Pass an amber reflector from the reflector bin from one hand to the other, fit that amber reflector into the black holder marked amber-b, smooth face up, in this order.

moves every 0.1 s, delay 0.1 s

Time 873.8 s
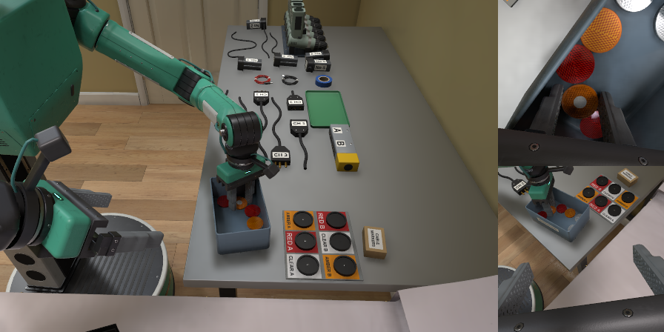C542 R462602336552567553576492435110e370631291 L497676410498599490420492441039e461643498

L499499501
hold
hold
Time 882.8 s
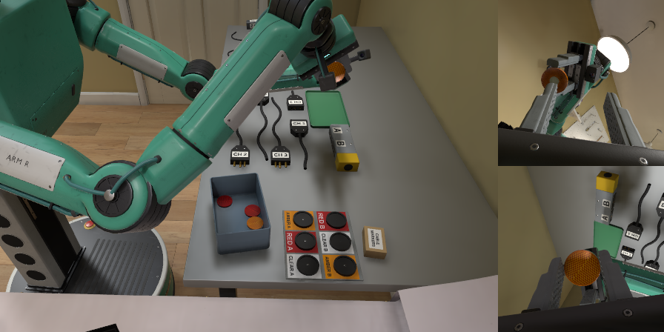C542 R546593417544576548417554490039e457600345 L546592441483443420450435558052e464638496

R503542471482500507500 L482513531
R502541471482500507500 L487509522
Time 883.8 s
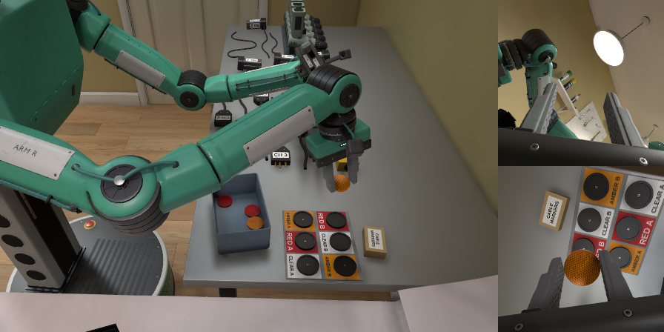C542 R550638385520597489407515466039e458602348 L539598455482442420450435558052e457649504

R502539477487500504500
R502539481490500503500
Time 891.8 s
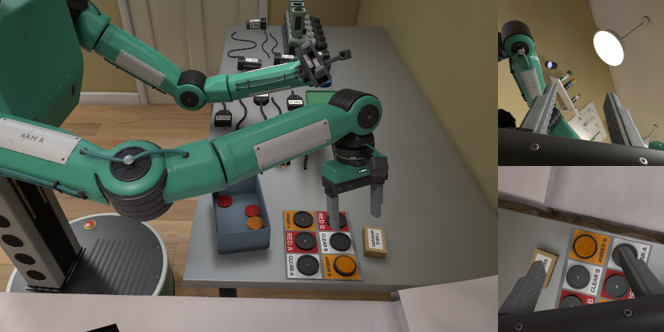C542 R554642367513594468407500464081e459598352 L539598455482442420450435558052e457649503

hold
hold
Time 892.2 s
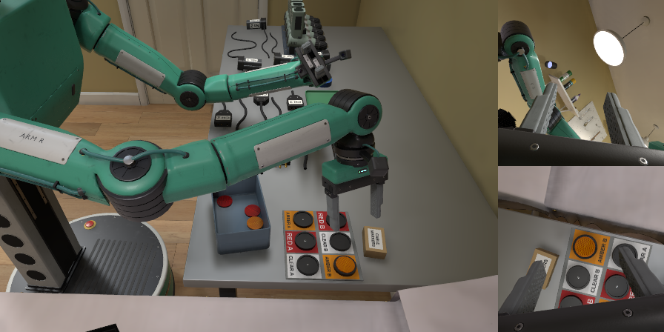C542 R554642367513594467407500464081e459598352 L539598455482442420450435558052e457649503

hold
hold
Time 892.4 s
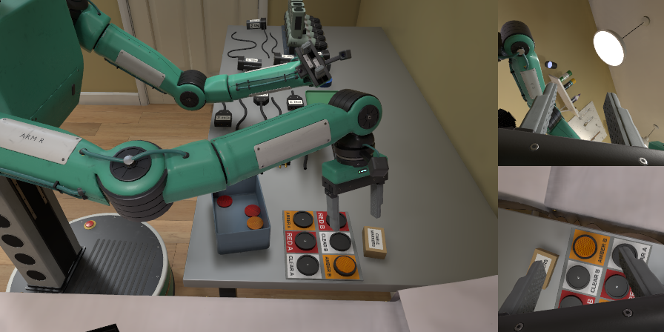C542 R554642367512594467407500464081e459598352 L539598455482442420450435558052e457649503

done
